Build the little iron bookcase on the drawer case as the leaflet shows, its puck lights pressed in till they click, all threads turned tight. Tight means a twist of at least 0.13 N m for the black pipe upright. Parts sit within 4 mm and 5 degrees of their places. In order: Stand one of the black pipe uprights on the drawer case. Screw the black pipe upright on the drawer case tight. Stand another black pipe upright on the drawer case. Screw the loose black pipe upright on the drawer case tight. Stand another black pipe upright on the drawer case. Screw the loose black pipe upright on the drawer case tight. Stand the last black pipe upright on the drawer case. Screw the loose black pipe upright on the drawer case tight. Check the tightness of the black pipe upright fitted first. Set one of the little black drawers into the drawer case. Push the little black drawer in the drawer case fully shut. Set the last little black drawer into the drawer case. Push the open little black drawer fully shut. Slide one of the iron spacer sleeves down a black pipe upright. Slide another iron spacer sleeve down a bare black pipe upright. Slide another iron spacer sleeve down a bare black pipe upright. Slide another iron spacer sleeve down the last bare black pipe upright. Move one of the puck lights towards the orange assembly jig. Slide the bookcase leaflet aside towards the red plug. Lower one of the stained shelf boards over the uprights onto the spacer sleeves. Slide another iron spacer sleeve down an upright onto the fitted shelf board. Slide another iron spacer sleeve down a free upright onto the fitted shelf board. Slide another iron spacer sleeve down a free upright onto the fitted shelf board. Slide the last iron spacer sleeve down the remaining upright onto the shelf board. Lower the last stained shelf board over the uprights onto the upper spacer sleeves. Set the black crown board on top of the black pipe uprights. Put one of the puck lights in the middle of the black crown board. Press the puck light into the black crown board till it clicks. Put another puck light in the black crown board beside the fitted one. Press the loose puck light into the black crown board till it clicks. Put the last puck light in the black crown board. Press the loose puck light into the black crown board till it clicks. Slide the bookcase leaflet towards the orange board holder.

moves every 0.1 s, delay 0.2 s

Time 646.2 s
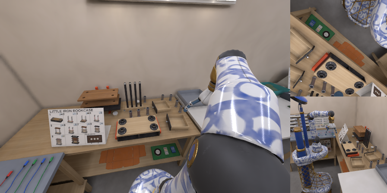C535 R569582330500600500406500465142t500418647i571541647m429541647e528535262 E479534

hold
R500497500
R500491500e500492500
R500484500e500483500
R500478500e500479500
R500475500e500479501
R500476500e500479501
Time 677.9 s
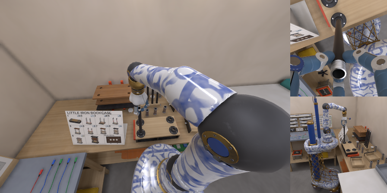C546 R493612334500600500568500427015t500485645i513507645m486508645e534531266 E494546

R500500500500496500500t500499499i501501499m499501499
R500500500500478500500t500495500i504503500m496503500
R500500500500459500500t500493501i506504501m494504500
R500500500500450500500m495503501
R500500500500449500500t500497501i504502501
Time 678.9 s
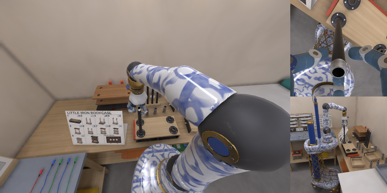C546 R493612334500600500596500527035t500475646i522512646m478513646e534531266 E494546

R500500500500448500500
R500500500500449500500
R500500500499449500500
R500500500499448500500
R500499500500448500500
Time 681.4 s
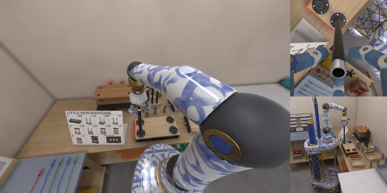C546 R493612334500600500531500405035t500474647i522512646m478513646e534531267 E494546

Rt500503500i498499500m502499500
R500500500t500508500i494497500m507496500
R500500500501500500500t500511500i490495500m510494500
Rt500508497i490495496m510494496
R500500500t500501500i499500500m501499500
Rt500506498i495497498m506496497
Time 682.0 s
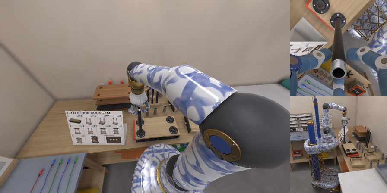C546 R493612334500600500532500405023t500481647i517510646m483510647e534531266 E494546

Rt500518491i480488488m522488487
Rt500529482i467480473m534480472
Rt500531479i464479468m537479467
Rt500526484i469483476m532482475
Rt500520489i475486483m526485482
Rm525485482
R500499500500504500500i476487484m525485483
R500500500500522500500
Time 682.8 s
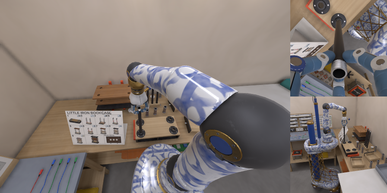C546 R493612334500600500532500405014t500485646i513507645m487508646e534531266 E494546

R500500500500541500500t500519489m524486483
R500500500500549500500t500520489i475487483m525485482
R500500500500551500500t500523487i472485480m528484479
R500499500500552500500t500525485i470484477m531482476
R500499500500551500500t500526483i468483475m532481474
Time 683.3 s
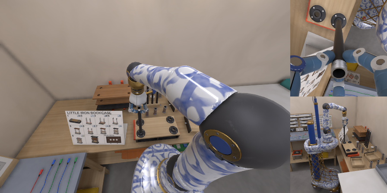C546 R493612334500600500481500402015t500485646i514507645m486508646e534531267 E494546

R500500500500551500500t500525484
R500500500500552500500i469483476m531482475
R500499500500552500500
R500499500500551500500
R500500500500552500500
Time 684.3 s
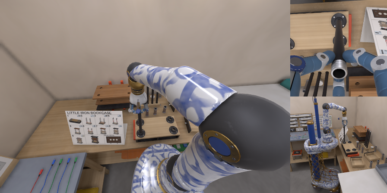C546 R493612334500600500416500554014t500486646i514507645m487508646e534531266 E494546

R500499500500552500500i468484475
R500499500500551500500
R500500501500552500500
R500499501500552500500
R501499500500552500500
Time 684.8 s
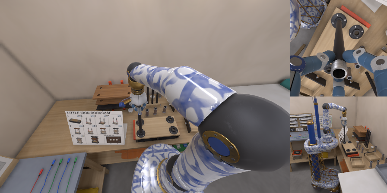C546 R493612334500600500497500600014t500486646i513507645m487508646e534531266 E494546

R501500500500552500500
R501500500500551500500
R501499501500552500500
R501499500500552500500
R501500500500552500500
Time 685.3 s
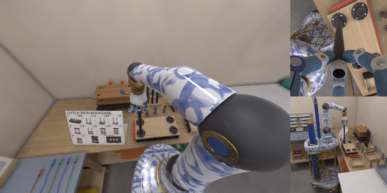C546 R493612334499600500582500558014t500486646i513507645m487508646e534531266 E494546

R501500500500551499500
R501499500500551499500
R501499500500551500500
R501500500500548500500
R500499500500530500500
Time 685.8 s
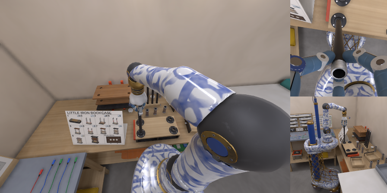C546 R493612334500600500593500464014t500486646i513508645m486508646e533531266 E494546

R500499500500510500500
Rt500523486i471486478m529483477
R501499499500500500500t500518490i477489485m523486484
Rt500513493i482492489m518489489
Rt500505498i493497497m507496497
Rt500500499i501500500m500501500
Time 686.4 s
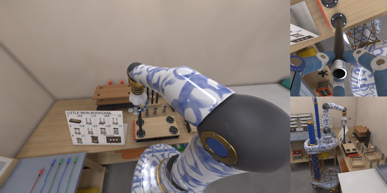C546 R493612334500600500568500427015t500485646i513508645m486508646e533531266 E494546

R500500500t500499500i501501500m500501500
Ri501501500m499501500
Rt500499500i501501500m499501500
R500500500500497500500t500495500i505503500m495503500
R500500500500478500500t500492500i506504500m494504500
R500500500500459500500m495503500
R500500500500450500500i503502501
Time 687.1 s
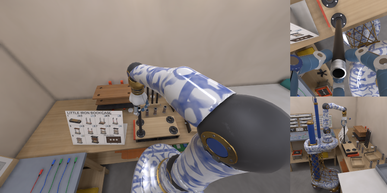C546 R493612334500600500572500431025t500480646i518510646m482510646e533531266 E494546

R500499500500449500500
R501499500500448500500
R501500500500449500500
R500500500500448500500
R500500500500449500500
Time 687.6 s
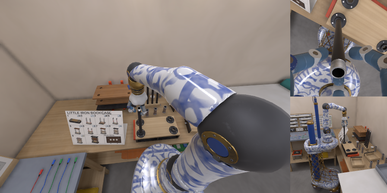C546 R493612334500600500598500518035t500475646i522513647m478513646e533531266 E494546

R500500500500449500500
R500500500500449500500
R500500500500448500500
R500500500500448500500
R500499500499449500500
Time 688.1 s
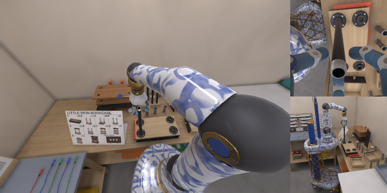C546 R493612334500600501540499591035t500475646i522513647m478513646e534531266 E494546

R500499500499449500500
R500500500500448500500
R500500500500448500500
R500500500500448500500
R500500501500449500500
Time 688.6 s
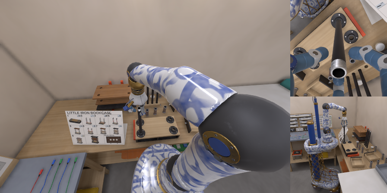C546 R493612334500600500446500584035t500475646i522513647m478513646e534531266 E494546

R500500500500449500500
R500500500500449500500
R500500500500449500500
R500499500500449500500
R501499500500449500500
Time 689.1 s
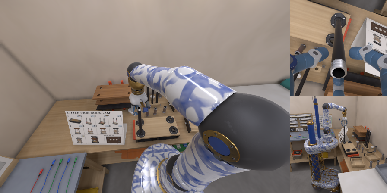C546 R493612334500600500400500503035t500475646i522513647m478513646e534531266 E494546

R500500500500448500500
R500500500500448500500
R500500500500449500500
R500500500501448500500
R500500500501448500500
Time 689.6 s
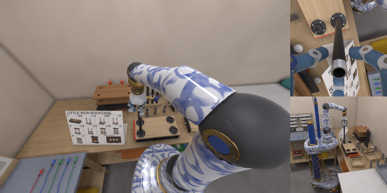C546 R493612334500600500441500419035t500475646i522513647m478513646e534531267 E494546

R500499499500448500500
R500500500500453500500
R500500500500471500500
R501500500500489500500
hold
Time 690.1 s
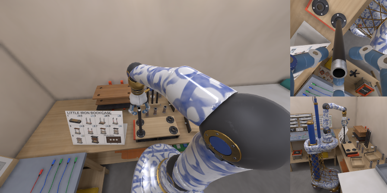C546 R493612334500600500528500404035t500475646i522513647m478513646e534531266 E494546

hold
R500499500t500502500i497498500m502499500
Rt500508500i493496500m507496500
R500499500499500500500t500507500i495497500m505497500
Rt500508497i488493495m511493495
Rt500501500i498499500m501499500
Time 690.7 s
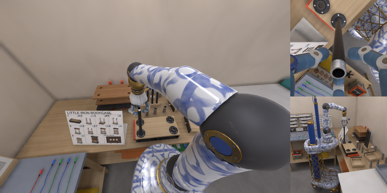C546 R493612334500600500532501405030t500477646i520511647m480511647e534531266 E494546

Rt500501501i499500501m499501501
Rt500511495i486492492m514492492
R500500500500501500500t500523487i471483478m529483479
R500500500t500530479i464479466m537479467
Rm535480468
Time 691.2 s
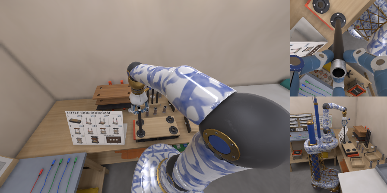C546 R493612334500600500532500405016t500484645i513508646m486508645e534531267 E494546

Rt500528481i465480468m534480469
R500499500500504500500
R500499500500522500500
R500499500500542500500
R500499500500551499500
R500499500500554499500
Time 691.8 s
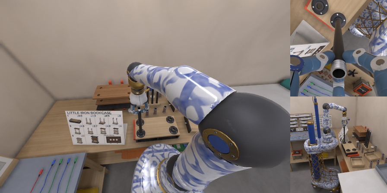C546 R493612334500600499517500402014t500485645i513507645m487508645e534531267 E494546

R500499500500554500500
R500499500501553500500
R500499500500554499500
R500499500500554499500
R500499501500554500500
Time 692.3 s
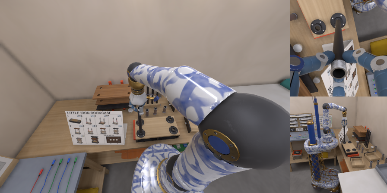C546 R493612334500600500427500431014t500485645i513507645m487508645e534531266 E494546

R501499500500554500500
R501499500500554500500
R500499501500554500500
R500499501500554500500
R500499501500554499500
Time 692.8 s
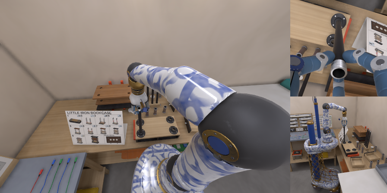C546 R493612334500600500404500526014t500485645i513507645m487508645e534531266 E494546

R501499500500553499500
R501499500500554500500
R501499500500554500500
R501499501500553500500
R501499501500553500500
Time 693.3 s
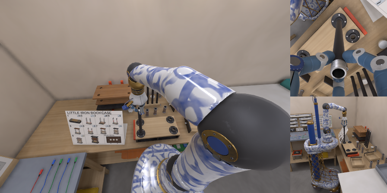C546 R493613334500600500472500596014t500485645i513507645m487508644e534531266 E494546

R501499500500554499500
R500499500500554499500
R500499501500550500500t500526483i464485471m528478474
R500499501500532500500i461488470m525475475
Rt501528481i458489467m524473473
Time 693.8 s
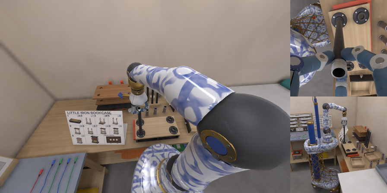C546 R493613334500600499566500575014t500485645i516503645m492511644e533531266 E494546

R499499502501502500500t501528481i458491467m523472473
Rt501528481m523471473
R500499501500500500500t501528481i458492468m523470473
Rt501522487i465490475m521477479
Rt500508496i487497494m507492495
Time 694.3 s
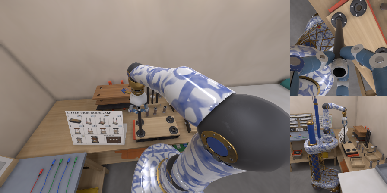C546 R493613334500600500585500553014t500485645i517501645m493512643e533531266 E494546

Rt500499500i500500501m500501500
R499499502t500499500i501501500m499501500
Rt500499500i501501500m499500500
Rt500499499i502501499m499500499
Rt500495500i505505500m494502500
Rt500488501i508509501m486504501
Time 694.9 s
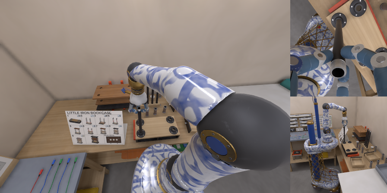C546 R493612334500600500585500553020t500482645i518502645m490514645e533531266 E494546

Ri506510502m485502502
Rt500494501i504508501m489500502
hold
hold
R500498500i500501500m499499500
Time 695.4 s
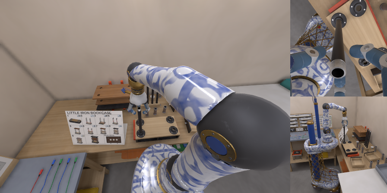C546 R493612334500600500585500553042t500470646i525513646m475516646e533531266 E494546

R500488500i500501500
R501477501
R502470506500501500500
R503470513501503500500
R506482529502505501500
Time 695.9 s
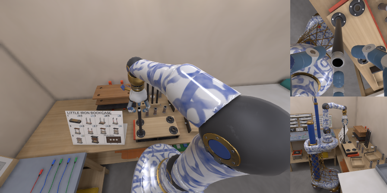C546 R493606335500600500585500553043t500471646i526515646m474515646e534531265 E494546

R510495543503507501500
R511503549504509501500
R511505549505509502500
R512505550505509502500e491506531
R512505551505509502500
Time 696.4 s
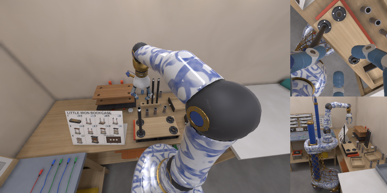C546 R498600354498600505591500542043t500471646i526515646m474515646e532532275 E494546

R511505550505509501500
R512505549505509501500
R511505550505509502500
R511505551505509502500
R511507550505509502500
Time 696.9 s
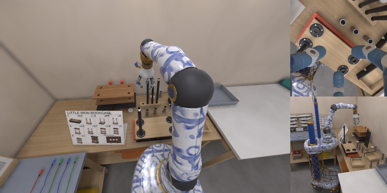C546 R504602381497599512596500527043t500471646i526515646m474515646e527537293 E494546

R510508550505508501500
R508512549505507501500
R505518548504506501500
R503524546503504501500
R500528543
